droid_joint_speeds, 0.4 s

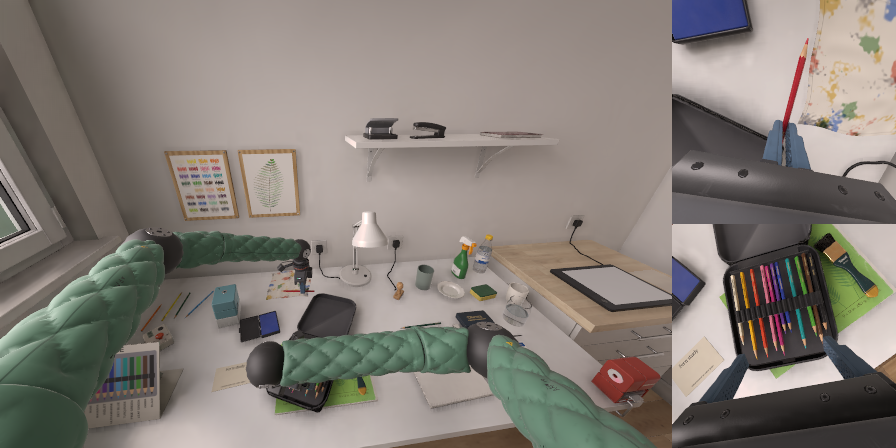R joints 63 8 -96 113 39 -101 112, 549 195 107, 42 -7 -91, -17 -99 0, 104. L joints 86 32 -114 67 97 -64 132, 952 276 69, 0 0 -100, 99 13 0, 7. Torso joints 740. Base. Camera 157 16 791, 89 13 -43, 14 -99 0

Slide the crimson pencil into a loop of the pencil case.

[-0.05, -0.06, -0.25, -0.08, -0.37, 0.00, 0.13, 0.06, 0.01, 0.15, 0.04, 0.18, -0.04, -0.01, -1.24, 1.00, -0.001, 0.000, 0.000, 0.000]
